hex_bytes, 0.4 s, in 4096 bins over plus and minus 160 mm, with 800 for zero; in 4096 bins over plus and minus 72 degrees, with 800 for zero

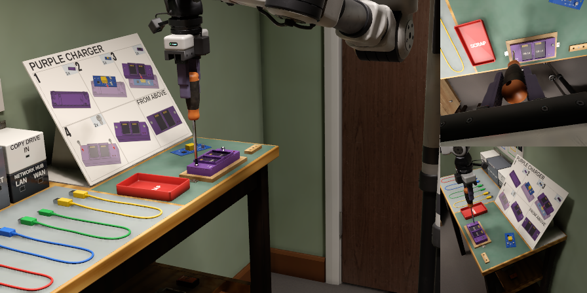R -78 324 1507, 1 100 1, 43 -1 90, 33. Camera 518, -1 29 96, 100 5 0

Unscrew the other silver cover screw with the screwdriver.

7EB7D57FF7F48002B4C85
